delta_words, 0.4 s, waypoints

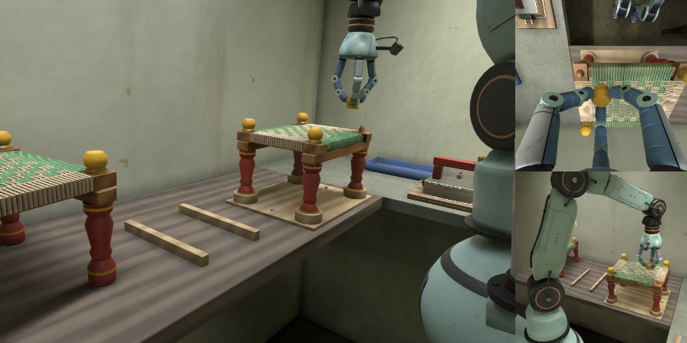R 236 53 960, -1 100 0, -93 0 -37, 26, tips 0 -21 146, 19 11 146, -19 10 146. Base. Camera 322, 1 25 97, 100 -5 0

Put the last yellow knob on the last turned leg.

R right 42 down 5 away 21 tipaway 0 close 15t500507497i490495496m509494495
